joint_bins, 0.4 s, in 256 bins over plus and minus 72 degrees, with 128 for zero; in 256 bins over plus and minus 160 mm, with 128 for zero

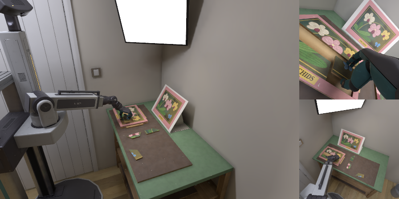R joints -33 73 23 -21 -41 36, 559 297 59, 0 0 -100, 99 17 0, 44, tips 15 14 122, 24 73 123, 6 74 123, -8 29 64, -17 31 57. Torso joints 706. Base. Camera 491 -1055 868, 18 89 -42, 98 -20 0

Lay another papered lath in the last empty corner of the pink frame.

128 126 131 126 130 131 81 128 128 128 128 128 128 128 128 128 128 128 128 128 128 128 128 128 128 128
